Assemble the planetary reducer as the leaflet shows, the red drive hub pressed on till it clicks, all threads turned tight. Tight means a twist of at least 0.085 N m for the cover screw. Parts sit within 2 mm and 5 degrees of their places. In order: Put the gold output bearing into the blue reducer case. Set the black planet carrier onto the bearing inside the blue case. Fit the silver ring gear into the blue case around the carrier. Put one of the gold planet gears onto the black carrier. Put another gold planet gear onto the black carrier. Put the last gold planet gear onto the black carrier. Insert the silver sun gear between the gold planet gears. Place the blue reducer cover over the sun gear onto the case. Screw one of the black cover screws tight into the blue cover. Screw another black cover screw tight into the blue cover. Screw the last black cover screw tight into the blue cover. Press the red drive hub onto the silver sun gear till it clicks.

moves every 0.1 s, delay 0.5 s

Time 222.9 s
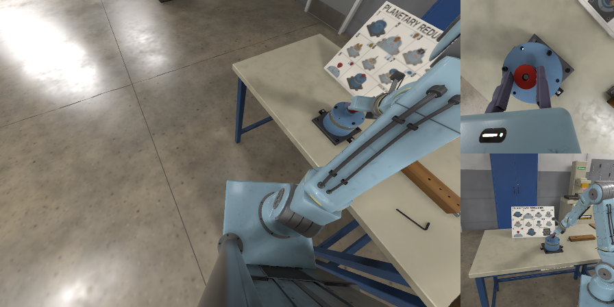C565 R621613351511578561598500483043e565517288

R500485498499500500529
R499477492
R497471484498500500500
R496469475497500501500
R495471469497500501500
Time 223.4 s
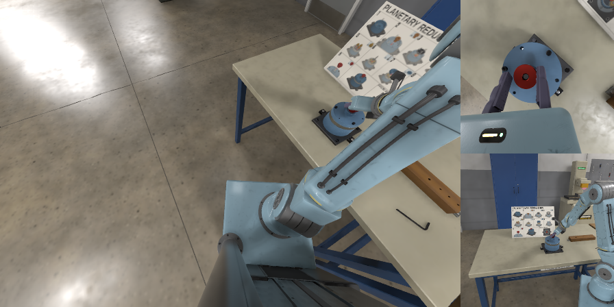C565 R621613351511578561599499483043e565517288

R495473468497500501500
R495476471497500501500
R496483480497500501500
R498490487
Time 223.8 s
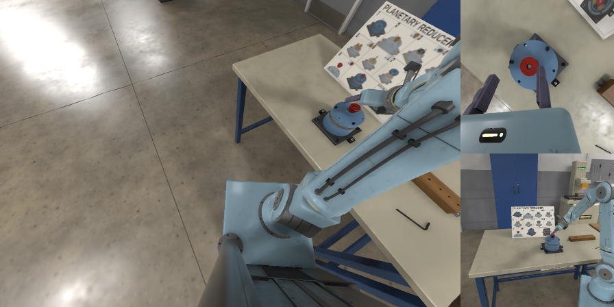C565 R621602347511580560599499483072e560514280

R499495494
R500499498499500500500
hold
hold
